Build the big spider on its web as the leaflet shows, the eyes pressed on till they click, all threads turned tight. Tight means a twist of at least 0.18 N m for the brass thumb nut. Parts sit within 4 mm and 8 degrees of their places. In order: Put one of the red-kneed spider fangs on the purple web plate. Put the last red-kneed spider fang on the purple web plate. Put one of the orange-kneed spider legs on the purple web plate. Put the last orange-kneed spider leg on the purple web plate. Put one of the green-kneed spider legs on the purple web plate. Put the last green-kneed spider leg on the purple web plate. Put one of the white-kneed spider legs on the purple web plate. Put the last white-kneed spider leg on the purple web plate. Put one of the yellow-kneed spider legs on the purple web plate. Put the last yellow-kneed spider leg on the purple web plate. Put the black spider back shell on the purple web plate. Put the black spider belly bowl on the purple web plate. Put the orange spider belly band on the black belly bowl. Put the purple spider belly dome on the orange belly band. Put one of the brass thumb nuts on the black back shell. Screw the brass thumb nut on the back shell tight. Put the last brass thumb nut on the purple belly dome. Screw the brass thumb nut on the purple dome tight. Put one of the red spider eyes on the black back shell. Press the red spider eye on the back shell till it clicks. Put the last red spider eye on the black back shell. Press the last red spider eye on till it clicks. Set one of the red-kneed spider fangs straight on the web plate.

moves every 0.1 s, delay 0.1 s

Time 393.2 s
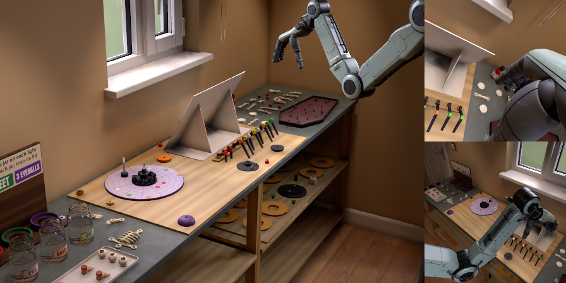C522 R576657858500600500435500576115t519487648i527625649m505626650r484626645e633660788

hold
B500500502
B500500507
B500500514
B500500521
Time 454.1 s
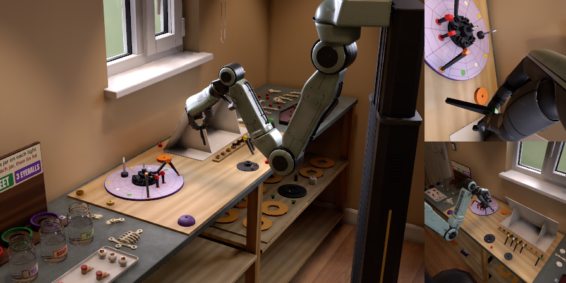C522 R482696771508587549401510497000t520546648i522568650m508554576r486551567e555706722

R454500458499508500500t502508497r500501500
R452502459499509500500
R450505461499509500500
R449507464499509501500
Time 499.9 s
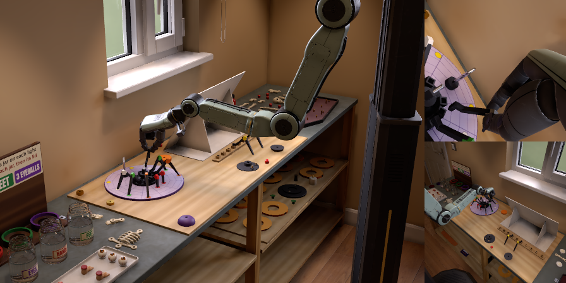C522 R439717771482593532404476515000t520544649i523566650m508554575r487552568e558672719

R499507500
R500506500
R501504500
R501503499
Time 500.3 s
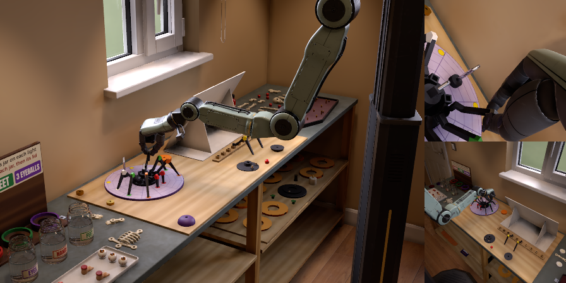C522 R439720771482593532404476515000t520544649i523566650m508554575r487552568e558672719

R502502499
R502501499
R502500499
R502500499
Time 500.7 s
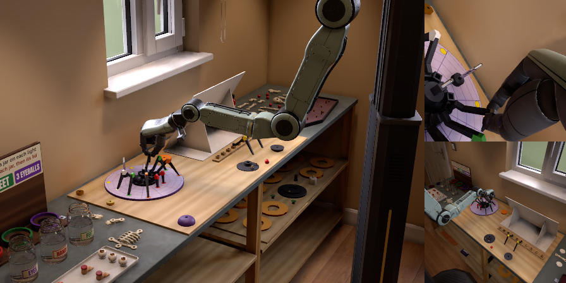C522 R439720771482593532404476515000t520544649i523566650m508554575r487552568e559673719

R501500498
R500500498
R500501498
R499502498
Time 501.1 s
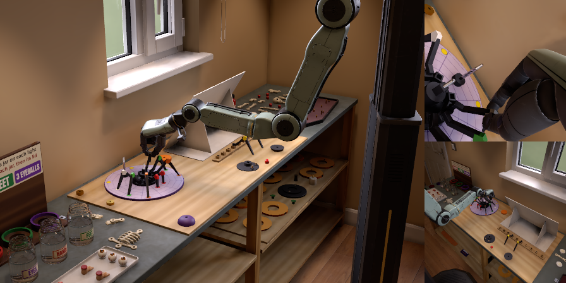C522 R440720770482593532404476515000t520544649i522566650m508554575r487552568e559673719

R496503502495501496500
R493505507490500491500
R491508509488499489500
R492508509488499490500
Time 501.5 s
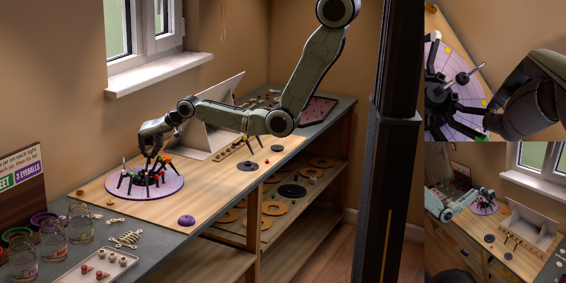C522 R437724772493598518402490517000t520544649i522566650m508554575r487552568e551669724

R495506505493500494500
R499503502498500498500
hold
R500500500
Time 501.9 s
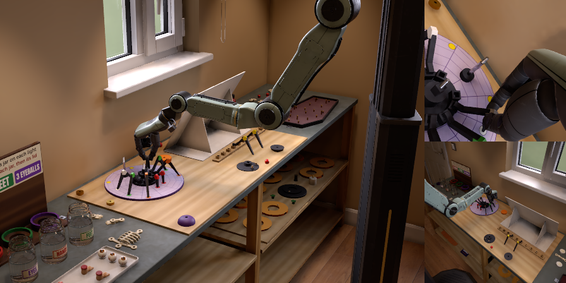C522 R437725773497599514402495517000t520544649i523566650m508554575r487552568e546666727

hold
hold
R500501500t502507498i500493498
Rt501502499i500498499
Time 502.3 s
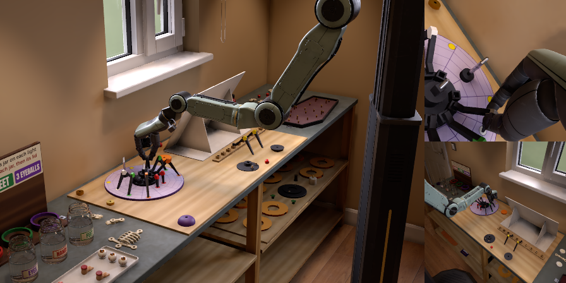C522 R436725773497599514402494517000t520544649i522566650m508554575r487552568e546666727

Rt500499500i500501500
R500500500
Rt500499500i500501500
R500498500i500501500
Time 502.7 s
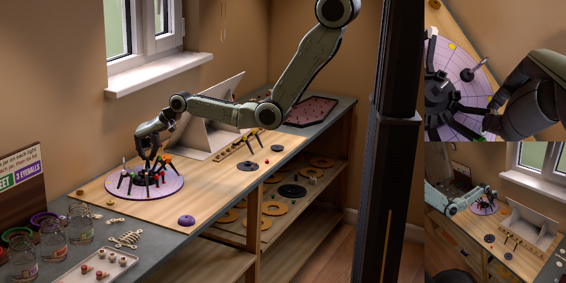C522 R436725773497599514402494517000t520543649i522568650m508554575r487552568e546666727

R500496500t501497500i500503500
R500494500t500494500i499507500m500499503r500498503
R500488500t500494500i499507500m500499505r500499506
R502483502500501500500m500499509r500499506
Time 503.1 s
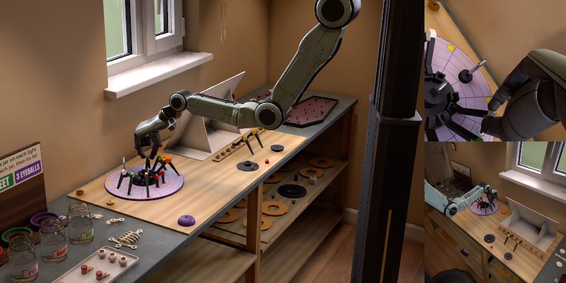C522 R437721773497599514402494517008t520537649i521575650m508553579r487551572e546666727

R509484510502507500500t500499500i499502500m500501506r500499507
R519489519503515500500m500500504r500498505
R529494524504523499500m500500503r500498505
R536498527505529498500m500500503
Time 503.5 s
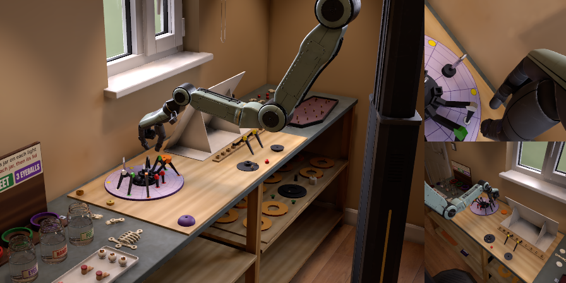C522 R444717780500598518407493537009t520536649i521576650m508552585r487549578e551669725

R543501527505531497500m500500503
R549502527504532497500m500500503
R555503526504531497500
R559503525503529496500m500500502
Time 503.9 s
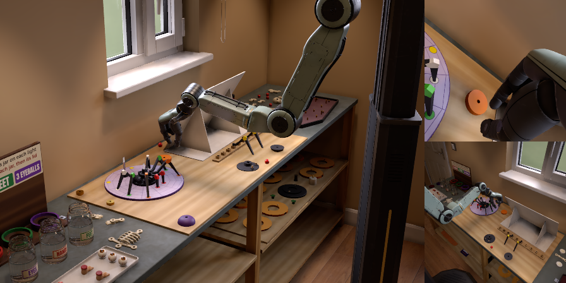C522 R466717792513597520434493575009t520536649i521576650m508552589r487548580e558672722

R561502524501527496500
R561502522500526497500
R562501522499526498500
R562499524499527500500
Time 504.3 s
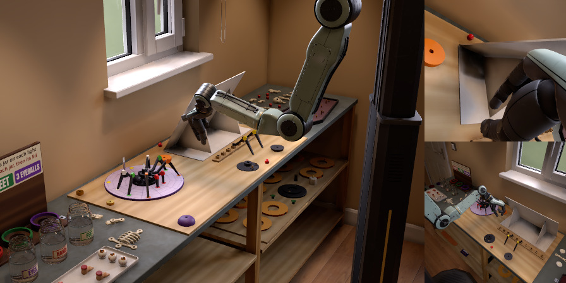C522 R494718801522597512468495595009t520536649i521576650m508552590r487548580e566674721

R561497526498528501500
R559496528498530502500
R553495531498531503500
R545495532499531504500
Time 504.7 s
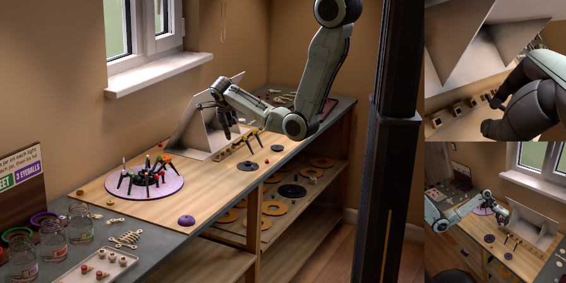C522 R519716813520598500512498599009t520536649i521576650m508552590r487548580e570675724

R535496529499529504500
R525498524500526503500
R516501518501519502500
R509503511501511501500
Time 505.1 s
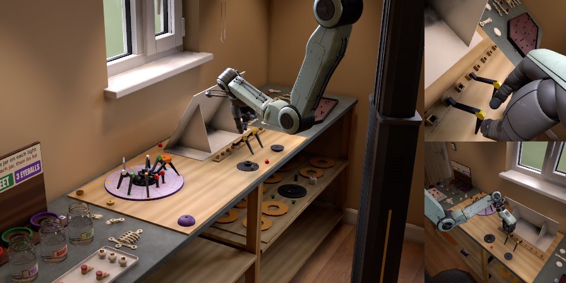C522 R531716824512599493550500587009t520536649i521576650m508552590r487548580e567672733

R504502505500505500500
hold
hold
hold
hold
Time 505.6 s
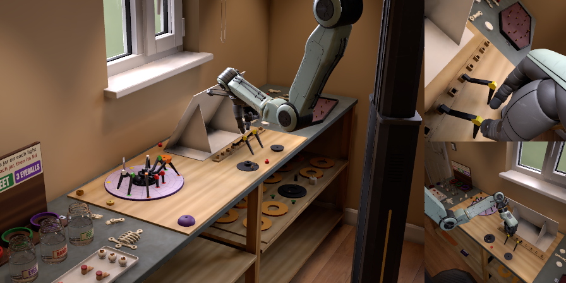C522 R531716824512599493552500585009t520536649i521576650m508552590r487548580e566671734

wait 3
R500507499500501500500
R500514498500502500500
R500517499
R500516500
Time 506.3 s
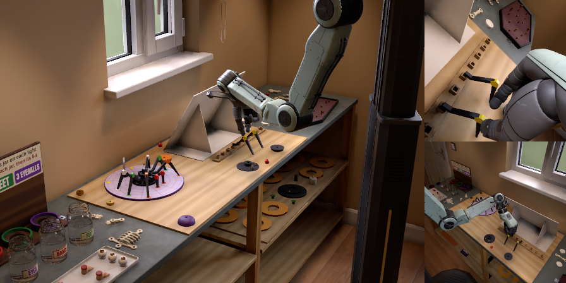C522 R531720824512599492554500584009t520536649i521576650m508552590r487548580e566672734

R500513500
R500509500t499502500i500497500
R500505500t500505500i501494500
R500503499i501494500
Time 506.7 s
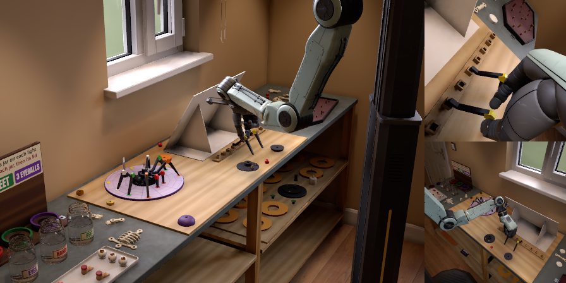C522 R531725824512599492554500584007t519537649i521575650m508552590r487548580e566672734

Rt500505500i501494500
R500500500t500504500i501494500
Rt500504500i501494500
Rt499500500
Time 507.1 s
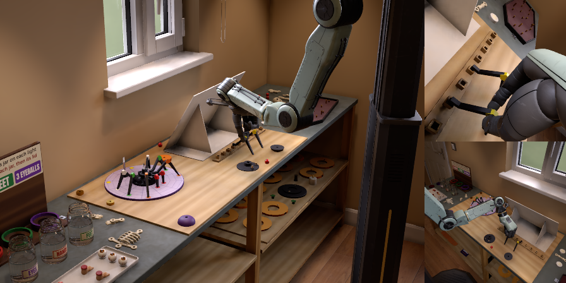C522 R531726824511599492554500584000t520543649i522567651m508552590r487548580e566672734

Rt500504499i500495498m500500499r500500499
R500500500t501508497i501492496m500500496r500500497
R500496500t501512496i501491496r500500496
R500491500m500500496
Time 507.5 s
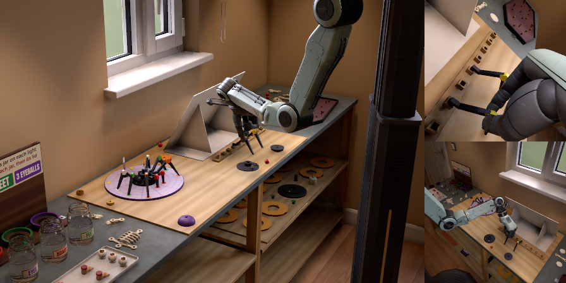C522 R531726824512599492554500584000t520543649i522566650m508552587r487548578e566672734

R500487499i502490497m500500496r500500496
R497486498500499500500m500500496
R487487492501495499500m500500496r500500497
R477487485502489498500m500500496r500501497
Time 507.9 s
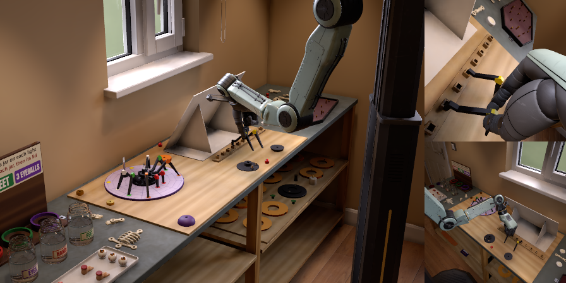C522 R530720823512599493552500585000t519544648i522566650m508553582r487548573e566672733

R468489478503480498500
R462491473504472497500i501489496m500500497r500501497
R458492469505469497500
R456492467505468498500t502509497m500501497r500501498
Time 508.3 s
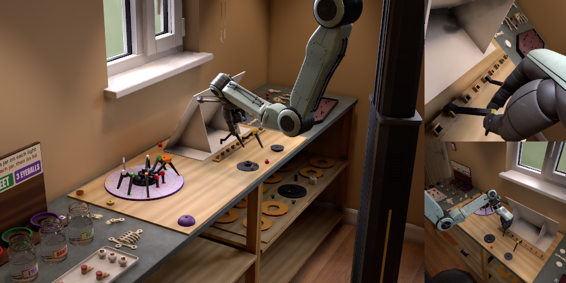C522 R515715814517598503521493598000t519544648i522566650m508553578r487549570e568674724

R454492465505467499500
R453491465505467500500r500502499
R452490464506468500500
R451490463505467501500
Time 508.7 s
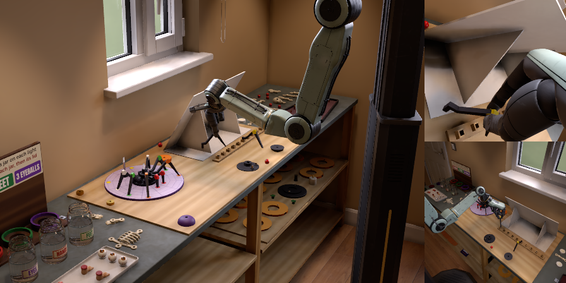C522 R495711799514597520472485595000t519544648i522566650m508554576r487551568e572676716

R450490464505467501500
R450491465504467502500
R450492466503467502500
R451492469503467502500
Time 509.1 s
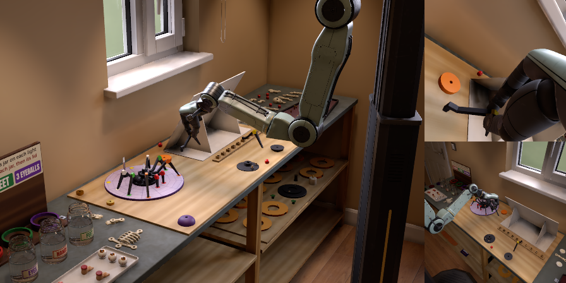C522 R472707784501595531431478569000t519544648i522566650m508554576r487552568e572676714

R451493473503467502500
R453496477502468502500
R457499483501469502500
R462502488501470501500
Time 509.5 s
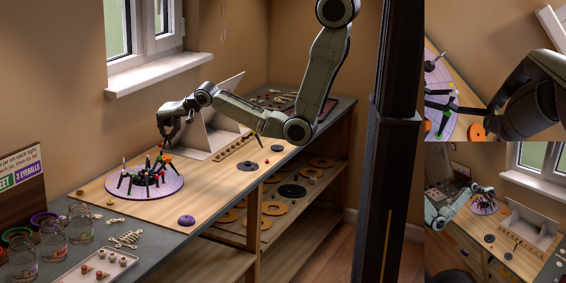C522 R451704773485593532407475527000t519544648i522566650m508554576r487552568e565675717

R466504493500472501500
R469507497500474501500
R473509501500475501500t503510498r499500499
R477511504500475500500
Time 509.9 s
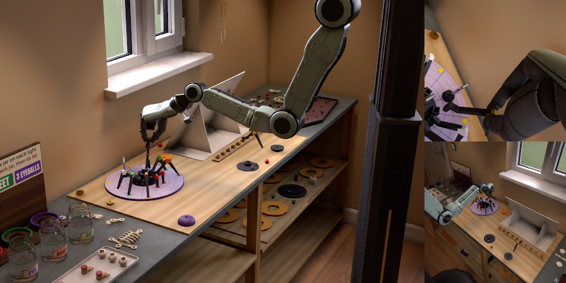C522 R435707769473593525404475487000t519544648i522566650m508554576r487552568e554670725

R481512506500478500500
R487511506500485501500
R493509504500491500500
R497504502500496500500
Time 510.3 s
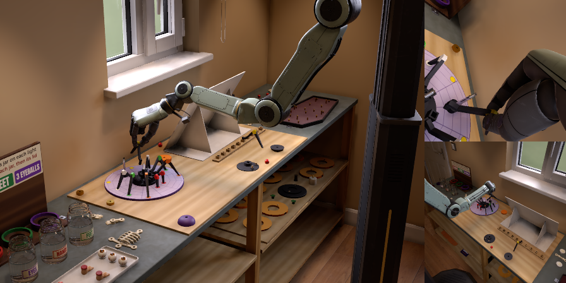C522 R428712771467593518412476459000t519544649i522566650m508554576r486552567e545664733

R499500501
hold
hold
R500504500500501498500
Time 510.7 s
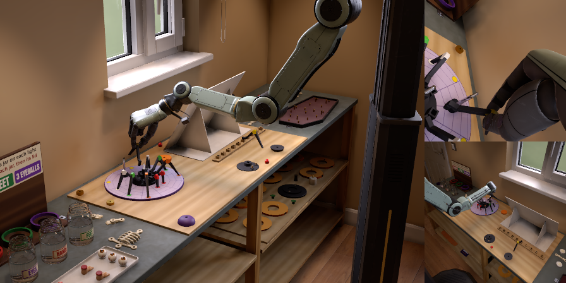C522 R427712772466592517412476459000t519544649i522566650m508554576r486552567e545664734

R500508500501502497500
R500509499501502498500
R500509499
R500507500
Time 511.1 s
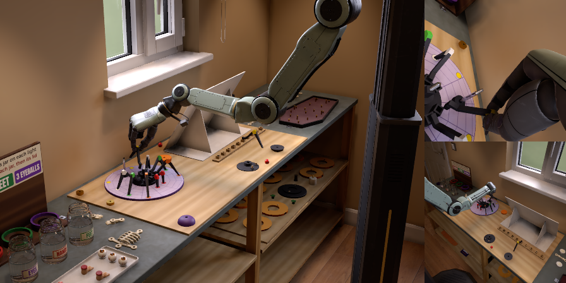C522 R428716771469593519411479460000t519544649i522566650m508554576r486552567e544664733

R500505501
R500504501
R501503500
R502502500
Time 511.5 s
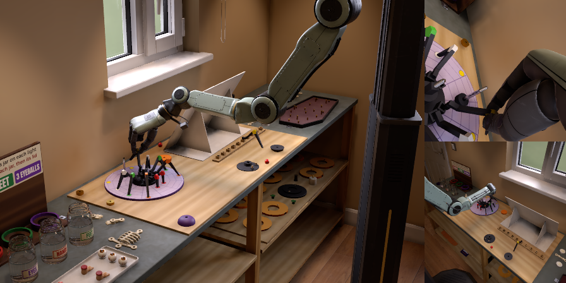C522 R428718772469593519411479460000t519544649i522566650m508554576r486552567e544663733

R503501501
hold
R502500500
R502500498
